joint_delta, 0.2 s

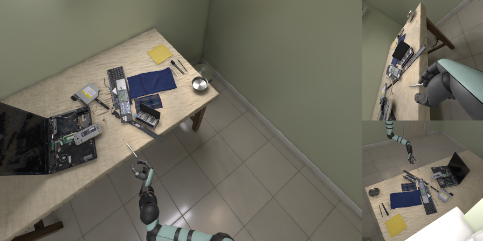R joints -49 -9 88 61 -21 125, 437 109 815, 94 30 -13, 18 -81 -56, 25, tips 15 27 124, 22 67 125, 5 67 125, -11 40 66, -27 38 59. Torso joints 396. Base. Camera 246 -34 1577, 30 -22 -93, -59 -81 0

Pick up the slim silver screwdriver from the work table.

R469570338589560636499t500500500i500500500m500500500r500500500l500500500
